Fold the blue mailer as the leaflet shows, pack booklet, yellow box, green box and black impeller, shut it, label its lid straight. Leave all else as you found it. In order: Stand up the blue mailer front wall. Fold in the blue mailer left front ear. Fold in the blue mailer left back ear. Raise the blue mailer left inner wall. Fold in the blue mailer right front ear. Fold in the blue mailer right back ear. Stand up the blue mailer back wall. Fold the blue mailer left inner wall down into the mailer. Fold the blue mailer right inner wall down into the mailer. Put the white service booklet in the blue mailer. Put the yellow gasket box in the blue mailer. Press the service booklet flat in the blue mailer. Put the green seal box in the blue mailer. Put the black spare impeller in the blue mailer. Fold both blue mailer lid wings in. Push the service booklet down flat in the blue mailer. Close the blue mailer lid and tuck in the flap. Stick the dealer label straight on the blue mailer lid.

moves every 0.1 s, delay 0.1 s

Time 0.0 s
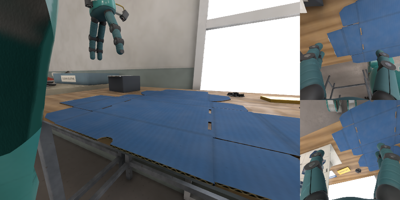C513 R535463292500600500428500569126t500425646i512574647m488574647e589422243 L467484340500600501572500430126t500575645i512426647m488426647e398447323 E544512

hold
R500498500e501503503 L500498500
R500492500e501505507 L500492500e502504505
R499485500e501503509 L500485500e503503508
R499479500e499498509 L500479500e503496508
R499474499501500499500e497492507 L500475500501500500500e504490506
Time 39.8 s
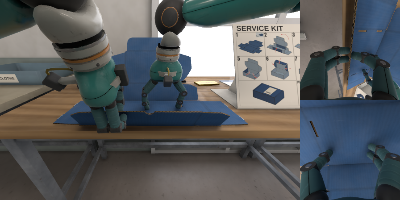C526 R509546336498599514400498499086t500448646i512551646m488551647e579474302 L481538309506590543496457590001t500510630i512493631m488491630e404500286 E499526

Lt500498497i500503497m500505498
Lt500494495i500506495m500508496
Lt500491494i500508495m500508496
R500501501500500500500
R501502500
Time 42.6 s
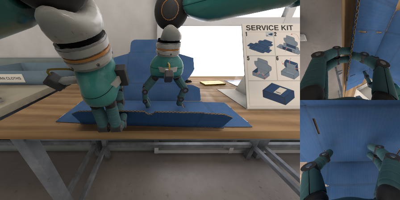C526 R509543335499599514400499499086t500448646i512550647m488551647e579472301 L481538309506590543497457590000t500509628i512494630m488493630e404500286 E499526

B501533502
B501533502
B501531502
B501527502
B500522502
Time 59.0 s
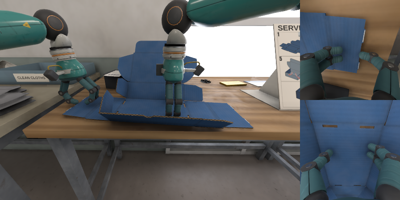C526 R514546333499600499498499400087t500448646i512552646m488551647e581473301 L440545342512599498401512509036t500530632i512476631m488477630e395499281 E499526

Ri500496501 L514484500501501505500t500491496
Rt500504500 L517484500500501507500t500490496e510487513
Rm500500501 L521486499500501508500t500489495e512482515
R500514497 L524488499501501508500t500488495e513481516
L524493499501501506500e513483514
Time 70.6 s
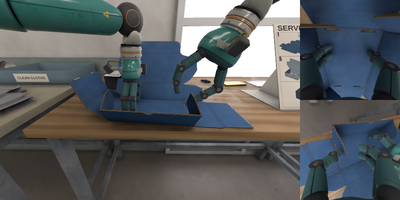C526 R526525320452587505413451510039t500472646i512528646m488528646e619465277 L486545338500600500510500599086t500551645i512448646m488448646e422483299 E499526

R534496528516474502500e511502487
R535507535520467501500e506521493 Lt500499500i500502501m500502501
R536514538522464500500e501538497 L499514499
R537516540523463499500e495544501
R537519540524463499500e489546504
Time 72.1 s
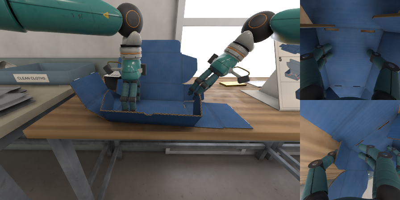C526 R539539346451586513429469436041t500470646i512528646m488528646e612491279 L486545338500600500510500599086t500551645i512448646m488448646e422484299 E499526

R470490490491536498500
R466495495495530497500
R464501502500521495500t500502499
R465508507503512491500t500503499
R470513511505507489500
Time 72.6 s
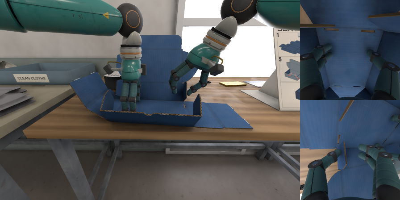C526 R522536343468591528405472484041t500470645i512528646m488528646e600492288 L486545338500600500510500599086t500551645i512448646m488448646e422484299 E499526

R476515514505504490500
R486512511503502493500t500502500
R497504504501500498500
R509493496498499504500
R521483490495498510500e533492486
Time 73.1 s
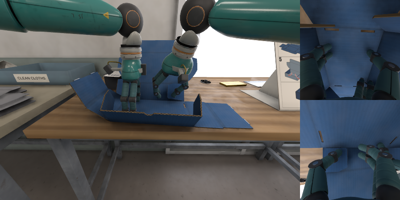C526 R514540347480592534402484487039t500472645i512528646m488528646e593493292 L486545338500600500510500599086t500551645i512448646m488448646e423484299 E499526

R530475488494496513500
R533470491494493512500t500499500
R531468494494495511500
R526471493491501512500t500498500
R522480489486512514500
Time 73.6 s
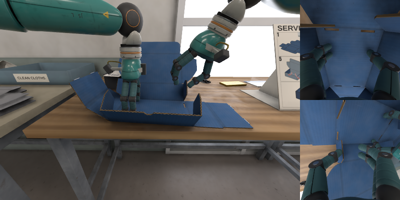C526 R529524341459588522409462484039t500472645i512528646m488528646e612485282 L486545338500600500510500599086t500551645i512448646m488448646e422484299 E499526

R520491486479525518500
R520499483472534521500
R520502481467536522500
R519505484464535520500e519502474
R517513490462534518500e513504480
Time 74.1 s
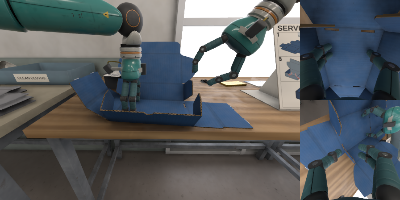C526 R540520332437577510437442551040t500471645i512528646m488528646e624487267 L486545338500600500510500599086t500551645i512448646m488448646e422484299 E499526

R515522499460532515500e505510488
R515532507458530513500 Li500502500
R512533511463525509500
R508526509473517506500
R504516506483510503500 Lt500500501i500502501
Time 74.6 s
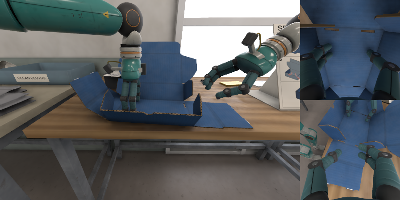C526 R547533332423563499490490599040t500471645i512528646m488528646e623494266 L486545338500600500510500599086t500551645i512448646m488448646e422483299 E499526

hold
R500502502
R500501501500500500500
hold
hold
Lt500499500
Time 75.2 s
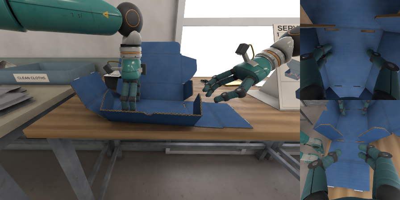C526 R548536333421561497496500600040t500471645i512528646m488528646e622495266 L486545338500600500510500599086t500551646i512448646m488448646e422483299 E499526

hold
R501502502
hold
R500502502
hold
Lt500500501
hold
Rt500491502i500509502m500509502
Rt500467501i500532501m500532501
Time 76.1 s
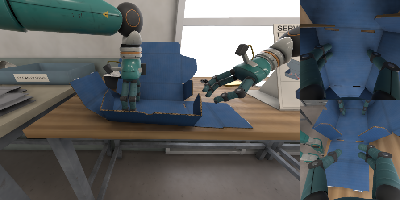C526 R548536333421561497496500600041t500470645i512528646m488528646e622495266 L486545338500600500510500599086t500551646i512448646m488448646e422483299 E499526

Rt500444492i500554494m500554494
Rt500441481i500557485m500557485
Rt500457479i500544482m500544482
Ri500527484m500527484
Ri500513491m500513491
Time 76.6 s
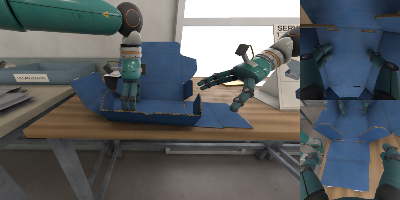C526 R548536333421561497496500600126t500407633i512594635m488594635e622495266 L486545338500600500510500599086t500551646i512448646m488448646e422483299 E499526

Rt500492494
Rt500494494
Lt500499500i500503501
Rt500503502i500497502m500497502
R499502501t500511510i500487508m500487508
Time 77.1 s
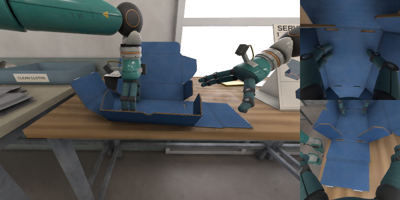C526 R548536333421561497496500600126t500399626i512601629m488601629e622495266 L486545338500600500510500599086t500551646i512448646m488448646e422483299 E499526

R498503502t500512510i500487508
R496505503500499501500t500502501i500499500m500499500
R495506503t500505503i500496502m500496502
R494508503499499502500t500499499i500501499m500500499
R494508504t500496497i500503498m500503498 Li500502501
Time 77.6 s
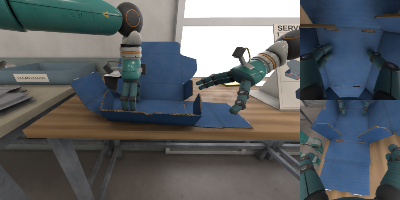C526 R546538334420560496495500600126t500409634i512591635m488591635e620497268 L486545338500600500510500599086t500551646i512448646m488448646e422483299 E499526

R494508504500499502500i500505497
R493508504500499502500t500496497
R493509504500499502500t500495495i500506496m500506496
R494508504t500497497i500504498m500504498
R493508504500499502500t500495495i500506496m500506496
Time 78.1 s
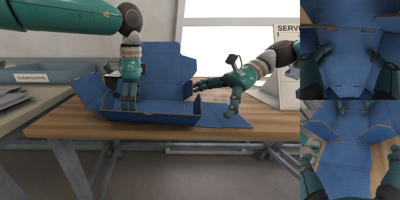C526 R542542335418558494493500600126t500401628i512599631m488598631e616501270 L486545338500600500510500599086t500551646i512447646m488448646e422483299 E499526

R491508505500498503500t500497497
R487507506499497503500
R484506506499497503500
R483505502500498503500
R484503497500499504500
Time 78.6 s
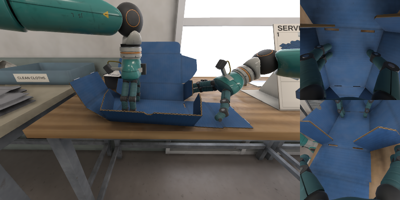C526 R535545337416553490489500599126t500399626i512602629m488601629e610505273 L486545338500600500510500599086t500551646i512447646m488447646e422483299 E499526

R486502491499501506500 Li500503501
R487501486499504509500
R489501487499507511500e509513479
R489501490499509511500t500502503m500497502
R490500495500509509500t500502502i500498502m500498502
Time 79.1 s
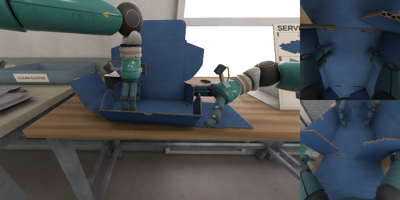C526 R528545332408538499499500600126t500399626i512603628m488601630e613512265 L486545338500600500510500599086t500551646i512447646m488447646e422483299 E499526

R491499499500508508500t500504503i500496503m500497502
R494499502500506505500t500504503i500495504m500497502
R497498504500504502500
R498498505500502500500t500504503m500498502
R499499504500501500500m500498501
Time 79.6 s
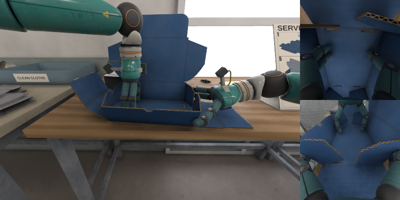C526 R526544332405531509509500600126t500402629i512600630m488597633e613515261 L486545338500600500510500599086t500551646i512447646m488447646e422483299 E499526

R499500503
hold
Rt500503503m500499501
hold
hold
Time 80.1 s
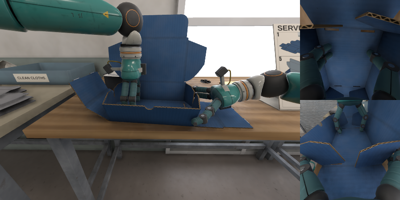C526 R526544332405531509509500600126t500403630i512600630m488594634e613515261 L486545338500600500510500599086t500551646i512447646m488447646e422483299 E499526

Rt500504503
Ri500497502
Rm500499500 L500503501500500500500
L500506499
L499504498t500494500i500505500m500505500
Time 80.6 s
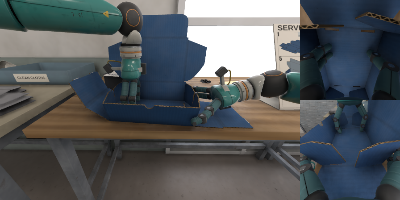C526 R526543332405531509509500600126t500404631i512599631m488593635e613515260 L486545338500600500510500599085t500551646i512449647m488448647e422483299 E499526

Rt500504503i500497502m500499501 L499495496501500500500t500488499i500509500m500510500
L498480496503500500500t500481499i500514500m500514500
Rt500504503i500496502m500498501 L498461495505499500500t500483498i500514499m500514499
Rm500497501 L495454492505496499500t500491499i500509499m500508499
Rm500498501 L490454492504489498500t500508501i500497500m500497500
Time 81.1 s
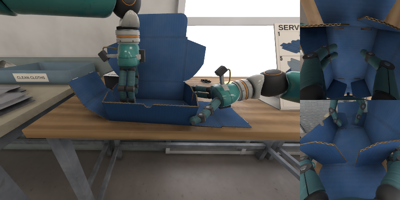C526 R526543332405531509509500600126t500406633i512596633m488591636e613515261 L484531335501600506508494600050t500531644i512464646m488464646e417476298 E499526

Rt500503502i500498501m500497501 L482460493502479496500t500506500i500498499m500498499
Rt500502501i500499500 L474470495499467494500t500509500i500494500m500494500
Rm500499500 L468479496495457492500t500500499i500500499m500501499
Rt500501501 L464483498492451491500t500501494i500501493m500501493
Rt500500501m500501500 L461488499491451490500t500499493
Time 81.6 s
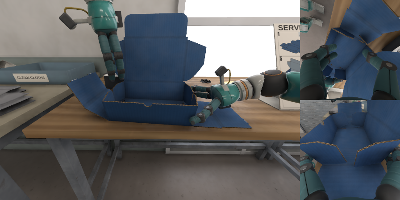C526 R526543332405531509510500600126t500406633i512594634m488590636e613515260 L470515333509599505445500584059t500539643i512462644m488462644e402471293 E499526

Rt500501501m500502499 L458494499489452490500t500500493i500501493m500501493
Rt500501501 L456499500487455489500t500499494i500502493m500502493
Ri500501500 L454504502487459488500t500498496i500504493m500504493
L453511503488468487500t500498497i500504494m500504494
L454518503491480485500t500498497i500503496m500503496
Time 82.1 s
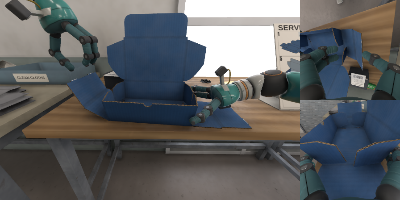C526 R526543332405531509509500600126t500406633i512595633m488591635e613515260 L446515333530596498406529518052t500536634i512467632m488467633e382472278 E499526

L460521503494491485500t500498497
L472517503497497488500t500497496
L485510502499499493500t500498501i500502499m500502499
Rt500501500 L494504501t500500501i500500501m500499500
Lt500499499i500499500m500499500
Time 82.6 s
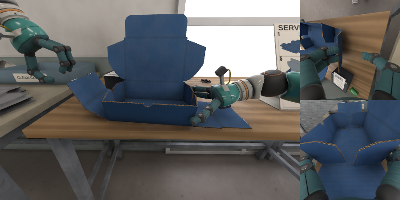C526 R526544332405531509509500600126t500406633i512596633m488592635e613515260 L433521334547588495412547508047t500534632i512469630m488469630e375477269 E499526

Li500499500m500499500
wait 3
L501500499
hold
L500501499
hold
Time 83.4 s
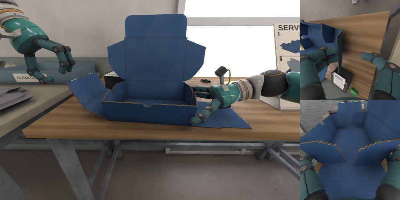C526 R526544332405531509510500600126t500406632i512596633m488592635e613515260 L434521334546589496412547508047t500533629i512468630m488468630e375476269 E499526

hold
L500506502500501499500
L499515504500501497500
L501526506500501496500
L505532507500501495500
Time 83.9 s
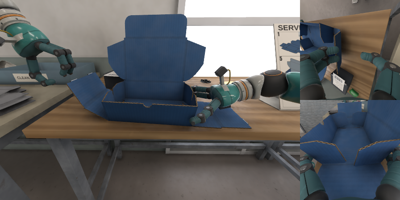C526 R526544332405531509510500600126t500406632i512596633m488592635e613515260 L433526335549587495413549509047t500533629i512468630m488468630e376480269 E499526

L512531504499500494500
L519524500499500494500
L525514498500500494500
L529505497500500494500
L530498497499499495500
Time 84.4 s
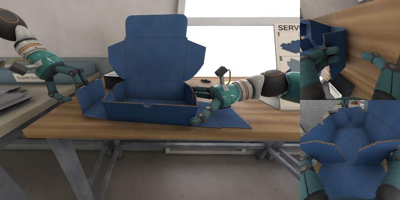C526 R526544332405531509510500600126t500406632i512596633m488592635e613515260 L443538336558581494420559509047t500533629i512468630m488468630e380489271 E499526

L531495497499499495500i500501501
L531494497500500494500
L530494497500500494500
L529494496499500496500
L527493497499500497500
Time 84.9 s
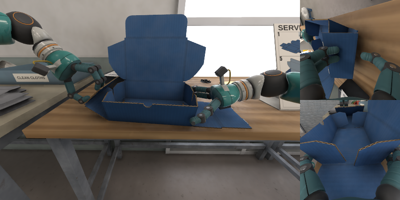C526 R526544332405531509510500600126t500406632i512596632m488592635e613515260 L459535334567574493426567508046t500533629i512469630m488468630e383492274 E499526

L521494498
L512497499i500499501
L506499499
hold
Li500499501
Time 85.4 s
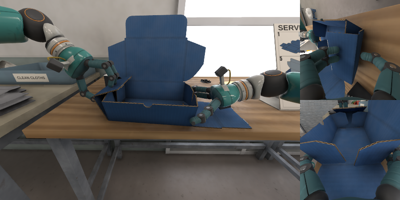C526 R526544332405531509510500600126t500406632i512596632m488592635e613515260 L467532333568573493428568508046t500533629i512469631m488468630e385492276 E499526

L500500500
Rt500502502
Rt500506504i500496503m500497502
R500499500t500511507i500492505m500492505 Li500499500
R501499500500501500500t500519510i500486508m500486507
R502499501t500521510i500484508m500484507
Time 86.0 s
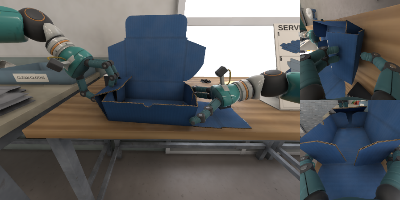C526 R526543332405531509509500600126t500410635i512594634m488588637e613515260 L467532333568573493428569508046t500533629i512468631m488468630e385492276 E499526

R502499501t500520509i500485507m500482507
Rt500516507m500482507
R501500500t500516507m500482507 L501500500
R501500500m500482507 L503500500500500501500
Rt500517507m500481507 L508499499501500503500
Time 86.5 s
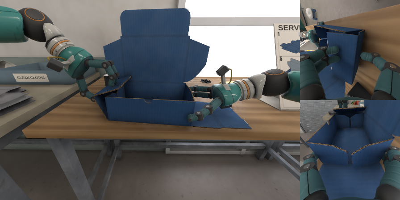C526 R527543332405531509510500600126t500417639i512583639m488582640e614515260 L467532333568573493427568508047t500533629i512468631m488468630e386492276 E499526

Rm500480508 L512499499501500505500
L515501498502500509500
Rt500518507m500478508 L517503498502500513500
L515506498503499517500i500501500
Rm500476508 L512510498504499520500
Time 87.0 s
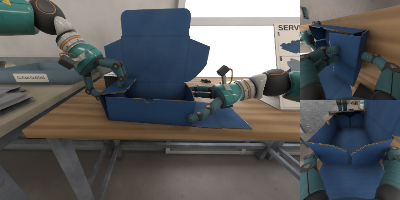C526 R527543332405531510510500599126t500417639i512583640m488582641e614515260 L474533333555583495417555509048t500534629i512467631m488468630e391488282 E499526

L507513499505499519500
Ri500495503m500475509 L503514500504499516500t500500501m500504500
L500514500503500513500t500496500i500503500m500502500
Rt500517507m500474509 L498513500502500511500m500502500
L497511500502500509500t500496499
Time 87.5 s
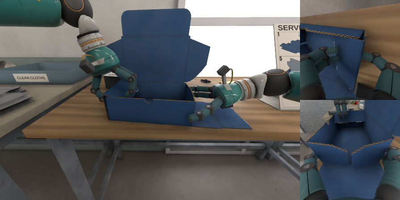C526 R527543333405531510510500599126t500416639i512583640m488582641e614515260 L475539333528596502405528511045t500533630i512469630m488470630e398484288 E499526

Ri500496502m500472509 L497508500501500507500t500496499i500504500m500503500
L497506500501500506500
L496506500501500506500i500504500m500503500
L496505501501500506500t500498500
Rt500517507i500498501m500471509 L496506501500500506500t500498500m500502500
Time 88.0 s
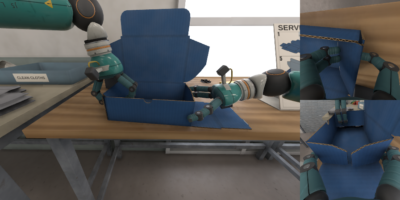C526 R527543333405531510511500599126t500416639i512583640m488581641e614515260 L474542333516599504402516511038t500528629i512472630m488473630e401484290 E499526

L496505501500500505500
L497504500500500504500t500498500i500503500m500502500
Lm500502500
Lm500502500
R500500500500500500500m500470509 L500500500t500499500i500503500m500502500
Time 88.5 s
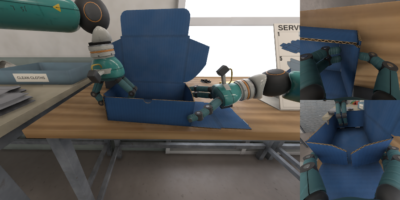C526 R527543333405531510511500599126t500415639i512583640m488581642e614515260 L473544333510599504401509511034t500526629i512474630m488474630e403483291 E499526

Lt500499500m500503500
Lt500499500
Ri500499500 Lt500498500i500503500
L499501501500500501500m500503499
R500500499 L497502501501500504500i500503499
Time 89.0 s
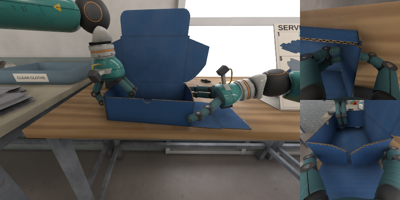C526 R527543333405531511511500599126t500415639i512583640m488580642e614515260 L473544333510599504401509511031t500524629i512475630m488475630e403483292 E499526

L496502501501499506500t500499499i500503499
L496502501501499505500
L497503501500500504500
L497503501500500503500
hold
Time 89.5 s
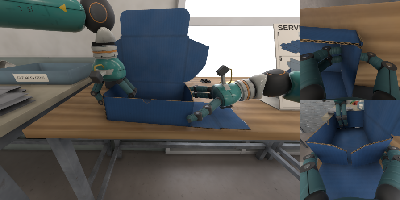C526 R526543332405531511511500599126t500415639i512583640m488581642e614515260 L472544333502600505401501511030t500523628i512476630m488476630e406482293 E499526

Ri500501500
L497502501500500501500
hold
Rt500514506i500484507m500474508
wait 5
Rt500514506m500476507
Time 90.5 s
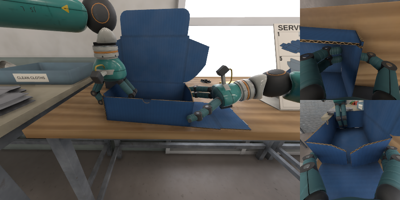C526 R526543333406531512512500599126t500413638i512579642m488579643e614515259 L472544333501600505401500511030t500523628i512476630m488476630e406482293 E499526

hold
Ri500487505m500477507
hold
hold
Ri500486505m500478507
hold
Ri500485506
hold
hold
Ri500484506
hold
Ri500483506m500479507
hold
hold
Ri500482506m500480506
hold
Ri500481507
hold
hold
hold
hold
Ri500481506m500482506
hold
hold
hold
hold
hold
hold
Rm500483505
hold
hold
hold
hold
hold
Ri500482506m500485505
hold
hold
hold
hold
hold
hold
hold
hold
hold
hold
hold
Rm500486505
hold
hold
hold
hold
hold
hold
hold
hold
Rm500487504
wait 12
Rt500514507i500484506m500489504
Rt500506503i500493503m500495502
R500500499499498500500t500499500i500500501m500501500
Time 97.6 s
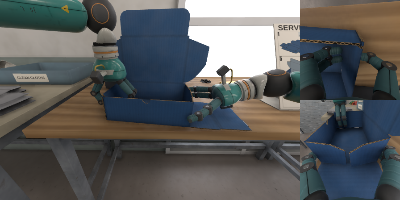C526 R526543333406531512512500599126t500412637i512578643m488578643e614515259 L471544333501600505401500511029t500523628i512476630m488476630e406482293 E499526

R500500499t500498498i500501500m500502500
R499501499499499500500t500497498i500503500m500503500 Lt500499500i500502500m500503500
R498501499499500500500t500496497i500504499m500504499 L500501500i500502500
R497500499500501500500t500491492i500512493m500511493 Li500502500
R497500499t500489490i500520486m500520486 Lt500498500i500503500m500503500
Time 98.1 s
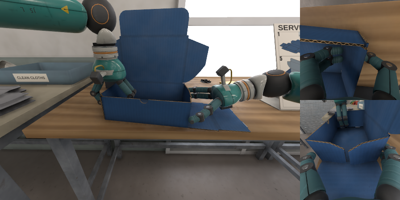C526 R526543332405531511512501599126t500407633i512584641m488584641e614515259 L471545333501600505401500511027t500523628i512478630m488478630e406482293 E499526

R498501498500501500500 Lt500497499m500504499
R499500498500501499500t500495496i500511492 Lt500496499i500504499
R504498498500501497500m500504497 Lt500495499i500504499m500504499
R509495497500501494500i500503498m500503498 Li500504499m500505499
R516493493499501491500 Lt500494498i500505498
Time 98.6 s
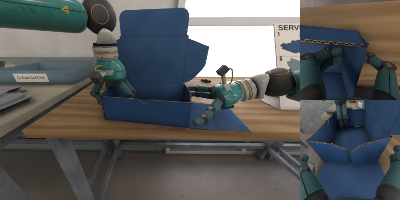C526 R527542331407535513514500599126t500398626i512601629m488601630e617512258 L471545333501600505401500511025t500521628i512479630m488479630e406482293 E499526

R519488488499500489500 Li500506498m500506498
R516483479498500488500 Lt500493498m500507498
R510478473498500489500 Li500506498
R504469474499500492500 Lt500492497i500507497m500507497
R500463480499499494500 Lt500492497m500508497
